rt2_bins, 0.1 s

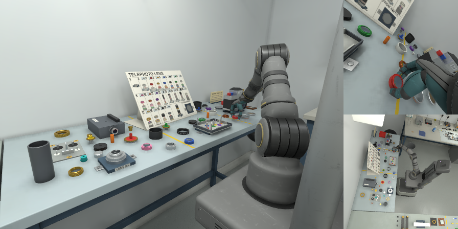R 427 -410 31, 0 0 -100, 94 -33 0, 34, tips 13 16 104, 20 62 105, 6 62 105. Base. Camera -101 502 314, 74 -62 -27, -64 -77 2

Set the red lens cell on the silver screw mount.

0 131 139 138 128 128 132 194 128 128 128 128 128 128 128 128 128 128 128 128
